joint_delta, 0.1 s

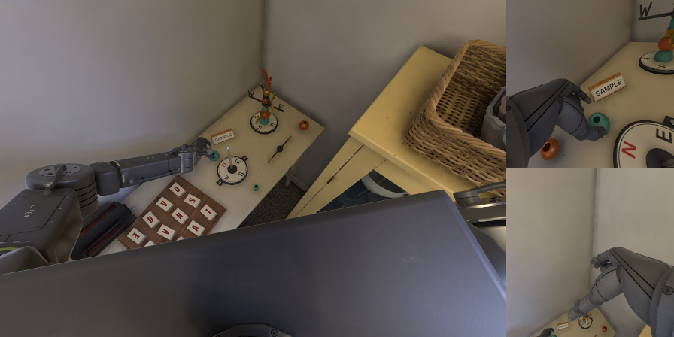R joints 12 131 38 106 -52 59 -108, 396 -190 834, 31 59 -74, 94 -30 16, 81, tips 13 -10 103, 18 89 104, 3 90 105, -11 90 102, -24 88 86. L joints 52 26 -106 68 -1 -27 129, 544 78 51, 7 -43 -90, -99 -15 0, 33, tips 13 -8 104, 13 -70 105, 5 -37 62, -9 -34 55, -17 -33 50. Torso joints 883. Base. Camera 112 -12 771, 41 -8 -91, -19 -98 0

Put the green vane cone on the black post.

L494495503489495505502500t500500500i500500500m500500499r500500500l500500500 B500500500
